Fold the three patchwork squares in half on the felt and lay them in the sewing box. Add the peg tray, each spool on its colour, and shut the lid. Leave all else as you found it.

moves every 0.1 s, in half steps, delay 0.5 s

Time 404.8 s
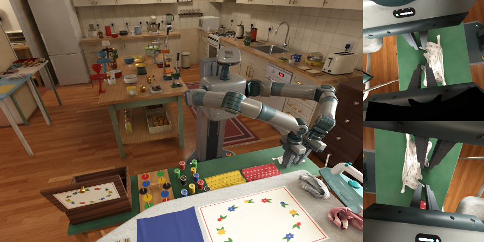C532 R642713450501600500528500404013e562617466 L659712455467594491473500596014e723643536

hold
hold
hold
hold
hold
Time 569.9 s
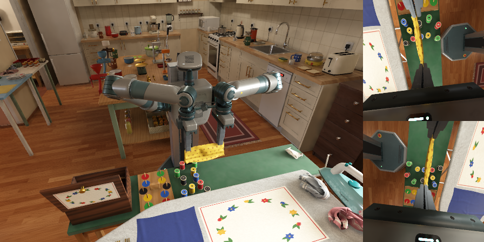C532 R504657426500600500525500403002e425590459 L543657435500600500474500597002e610600486

B500458500
B501452500
B501446500
B500440501
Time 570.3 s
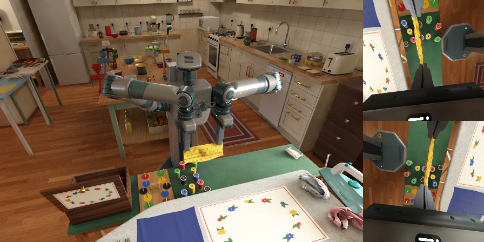C532 R502657426500600500525500403002e422590458 L540657435499600500474500597002e607601485

B500436501
B500433500
B500430500
B500428500
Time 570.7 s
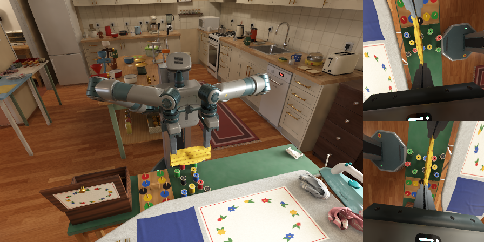C532 R485657421500600500525500403002e406590454 L523657430500600500474500597002e591601481

B500428501
R501498502 B500429500
B501431500
B501434500
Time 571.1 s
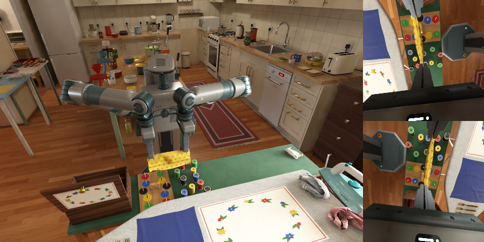C532 R459657414500600500525500403002e380590447 L498656423500600500474500597002e565600474

B500438501
B500443501
B500449500
B500455500
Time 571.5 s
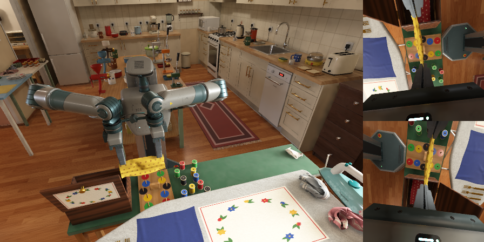C532 R430657406500600500526500403002e350590439 L468657415500600500474500597002e535600466

B500463500
B501471500
B501479500
B500487500
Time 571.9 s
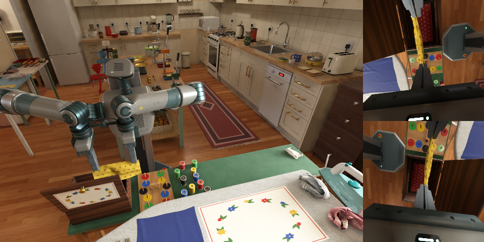C532 R404657399500600500526500403002e325590431 L442657408500600500474500596002e510600459

hold
hold
hold
hold
